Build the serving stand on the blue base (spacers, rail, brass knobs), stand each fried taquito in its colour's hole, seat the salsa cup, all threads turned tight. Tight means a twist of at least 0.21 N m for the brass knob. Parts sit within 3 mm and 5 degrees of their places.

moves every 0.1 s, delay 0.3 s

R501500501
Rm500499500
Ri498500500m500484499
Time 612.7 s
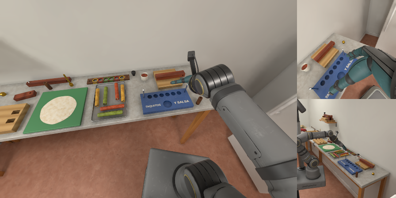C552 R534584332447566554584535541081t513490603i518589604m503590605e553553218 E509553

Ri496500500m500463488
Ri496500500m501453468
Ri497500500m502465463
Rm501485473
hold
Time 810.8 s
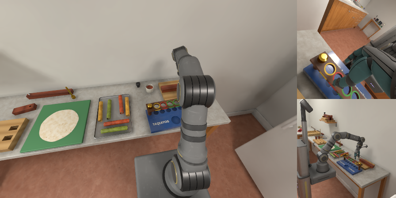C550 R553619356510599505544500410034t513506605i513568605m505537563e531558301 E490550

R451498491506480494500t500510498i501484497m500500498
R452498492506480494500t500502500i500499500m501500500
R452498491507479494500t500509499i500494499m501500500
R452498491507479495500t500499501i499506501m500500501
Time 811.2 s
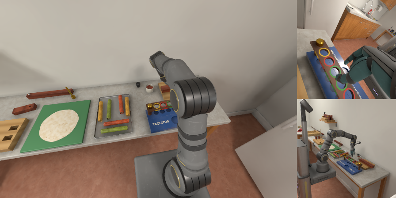C550 R535618353517597515566500425021t513515605i513560605m505537562e525553291 E490550

R452498491507479495500
R453498492508480496500
R453499492508480496500t500498500
R453500492508480497500i500501500
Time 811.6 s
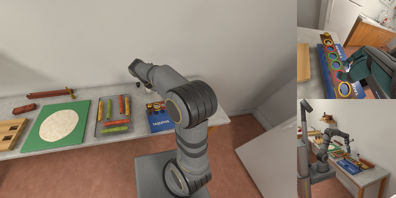C550 R517617350518594529583501445013t513521604i513556605m505537562e522550285 E490550

R453502492508479497500
R456508492508480498500e486501491
R459514492508482498500e479502485
R462521493507483499500e470505478
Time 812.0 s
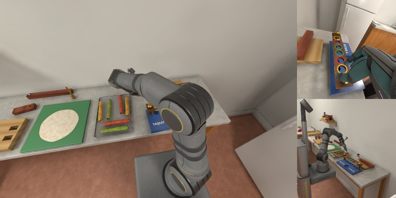C550 R500617347514590542595500468017t513519605i513560605m505537562e519550281 E490550

R463527493507483500500e464508472
R463532493507483500500e461512469
R462536493508483501500e458518466
R464537494508484501500e459523466
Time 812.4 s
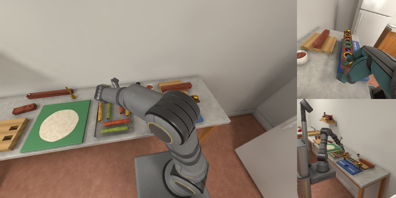C550 R485623345505585553600500490017t513518605i513560605m505537562e512551277 E490550

R472530495506487501500e468521471
R482521497504491501500e479516480
R492511499
R497505500501498500500
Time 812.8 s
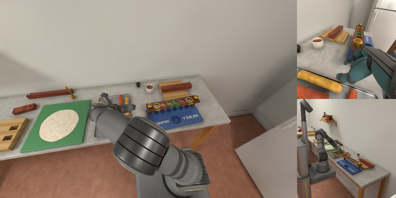C550 R471636343493579560599500511017t513518605i513560605m505537562e497557265 E490550

hold
hold
hold
R502504503
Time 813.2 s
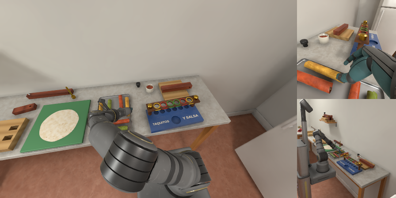C550 R467640342490578562599500516017t513518605i513560605m505537562e491561260 E490550

R502510505e493506499
R502517509499499500500e486513497
R502521510e482517496
R501522511e481520496
R500520509e483520496
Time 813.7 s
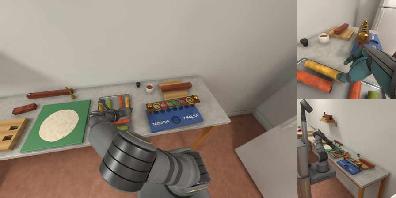C550 R467641343490578562599500517017t513518605i513560605m505537562e490562260 E490550

R500515507e487516496
R500509504e492511496
hold
R501501502
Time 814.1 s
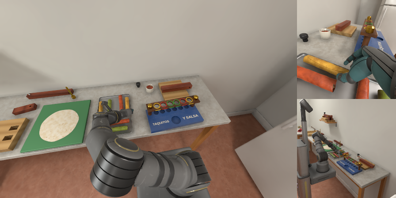C550 R467649346489578561598500517017t513518605i513560605m505537562e484569259 E490550

hold
Rt500504500i500497500
Rt500506500i500495500
hold
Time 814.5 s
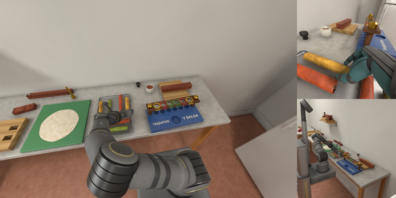C550 R467651347489578561598500517017t513518605i513560605m505537562e482571258 E490550

Rt500505500i500499500
Rt500502499i500497499
Rt500504499i501494499m500500498
Rm500500497
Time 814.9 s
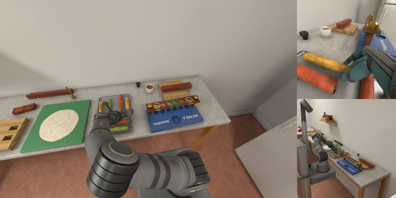C550 R467651347489578561598500517012t513523605i513557606m505537562e481571258 E490550

R500496500i501493499
R500492500m500500497e501499495
R500483501e503497491
R501475502t500504499i500495499m500500498e505495489
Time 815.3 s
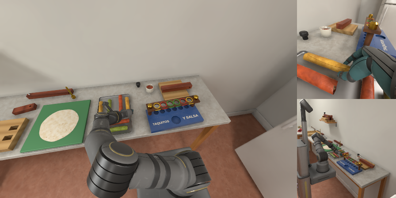C550 R467651347489578561598500517011t513524604i513557606m505537561e481571258 E490550

R501465503t501505499e508491490
R500458504
R500452505
R500451506
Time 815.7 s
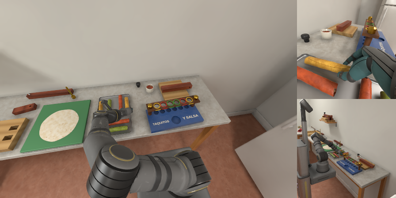C550 R467646347489578561598500518011t512523605i513556606m505537558e483570256 E490550

R500454506
R500460505
R501471504501500500500
R501481503
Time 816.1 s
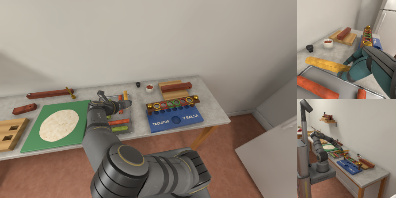C550 R467630349489578561598500518011t513523605i513556606m505537557e488565254 E490550

R501490502
hold
hold
hold
